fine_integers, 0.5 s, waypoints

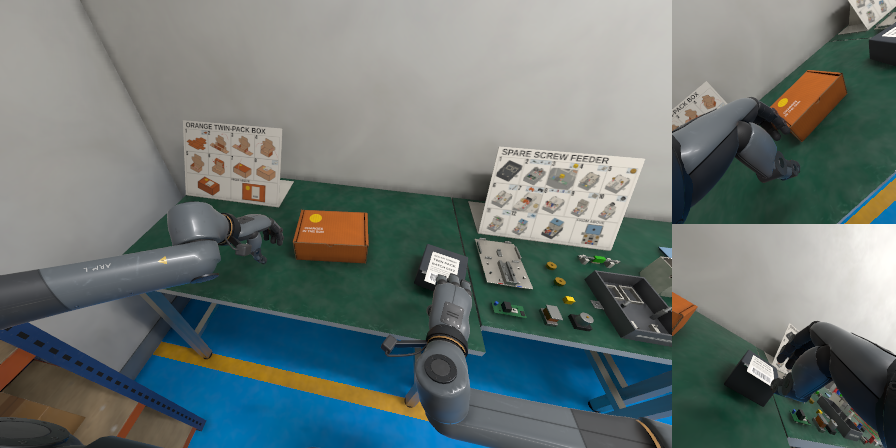R 468 -170 942, 64 -19 -74, 71 -23 67, 26, tips 17 26 124, 25 68 125, 6 68 125, -14 68 121. L 519 245 966, 9 -11 -99, -97 24 -11, 45, tips 17 -16 124, 26 -77 125, 6 -78 125, -15 -78 121. Base. Head 9 43. Camera 132 13 1442, 72 12 -68, 16 -99 0
46770,-17047,94189,20160,14737,5735,2575,1668,2571,12374,2543,6804,12476,560,6787,12506,-1449,6836,12127,51865,24549,96575,19260,-24679,2247,4481,1695,-1622,12386,2629,-7728,12512,560,-7777,12498,-1539,-7818,12079,0,0,0,1588,7498

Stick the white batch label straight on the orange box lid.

46240,-16818,92972,19331,14110,6462,2559,1660,2587,12381,2581,6802,12480,560,6836,12513,-1484,6825,12130,51910,24495,96552,19259,-24673,2248,4463,1704,-1628,12413,2626,-7759,12522,560,-7774,12526,-1582,-7798,12078,1,0,5,1617,7494
